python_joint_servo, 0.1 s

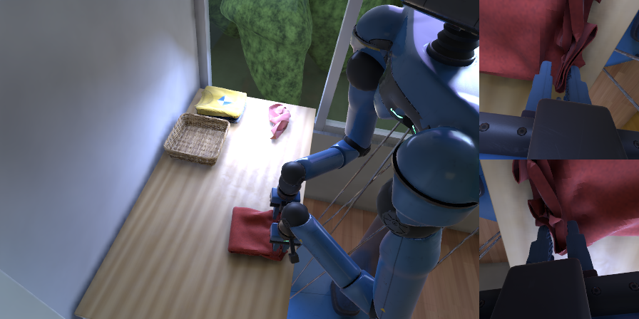R joints -41 -23 129 0 -100 -50, 254 -65 44, 7 7 -100, 100 1 7, 20. L joints -42 -22 129 0 -101 -47, 251 58 46, 6 -7 -100, -100 -1 -6, 20. Torso joints 679. Base. Camera 369 559 1036, 4 -66 -75, -100 -9 3
right.servo_j([-0.709, -0.402, 2.250, 0.006, -1.749, -0.874])
right.gripper.move(0.020)
left.servo_j([-0.739, -0.391, 2.251, 0.007, -1.766, -0.820])
left.gripper.move(0.020)
torso.move(0.679)
base.move(0.000, 0.000, 0.000)

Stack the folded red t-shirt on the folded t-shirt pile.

right.servo_j([-0.749, -0.431, 2.275, 0.002, -1.744, -0.835])
right.gripper.move(0.025)
left.servo_j([-0.778, -0.416, 2.273, 0.003, -1.763, -0.782])
left.gripper.move(0.026)
